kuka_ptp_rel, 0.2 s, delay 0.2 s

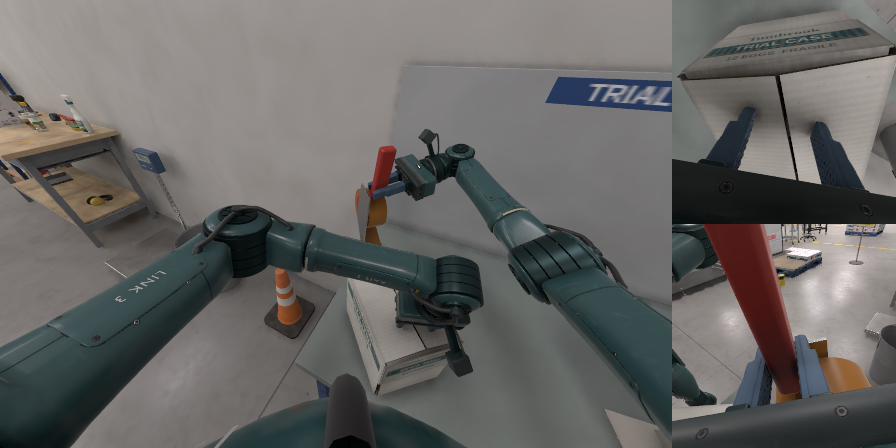R joints 72 15 -38 36 117 -99 88, 586 -70 399, -26 93 -25, 94 30 16, 22. L joints 81 -11 -98 88 -113 85 -82, 362 -152 211, 25 -2 -97, 8 100 0, 54. Torso joints 501. Base. Camera 115 4 662, 79 3 -62, 4 -100 0

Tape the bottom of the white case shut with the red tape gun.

R: GRIP(0.4)
L: PTP_REL {A1 -0.07, A2 -0.01, A3 -0.08, A4 -0.04, A5 -0.06, A6 -0.07, A7 0.00}
L: GRIP(54.1)
